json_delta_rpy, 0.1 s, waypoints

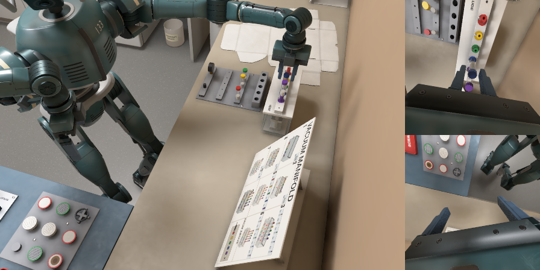R 300 -208 308, 0 -1 -100, -74 68 -1, 110. L 580 413 219, 0 0 -100, 94 35 0, 31. Base. Camera 908 -399 992, -41 46 -79, 78 62 -4

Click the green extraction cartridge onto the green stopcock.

{"right": {"position": {"x": 0.1, "y": 0.0, "z": -0.4}, "rotation": {"roll": 0.2, "pitch": 0.0, "yaw": -0.9}}, "left": {"position": {"x": -1.0, "y": 0.6, "z": 22.1}, "rotation": {"roll": -0.4, "pitch": 0.2, "yaw": -0.4}}, "base": {"forward": 0.0, "left": -0.1, "turn_left": 0.0}}
